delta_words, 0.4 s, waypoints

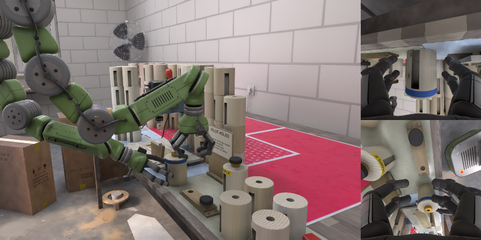R 32 320 890, -3 99 14, -96 1 -27, 41, tips 18 -29 131, 18 28 130, -18 28 130, -18 -28 131. L -65 423 999, 86 49 15, -17 -1 99, 98, tips 19 57 146, 18 -57 147, -18 -57 147, -18 57 147. Base. Camera 466, -1 22 98, 100 2 0

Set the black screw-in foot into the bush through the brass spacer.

R right 33 down 23 near 74 tipnear 7 ccw 4 tipright 2 open 1t500501500i500500500m500499500r500500500 L right 0 open 1t500500500i500500500m500500500r500501500 B500500500
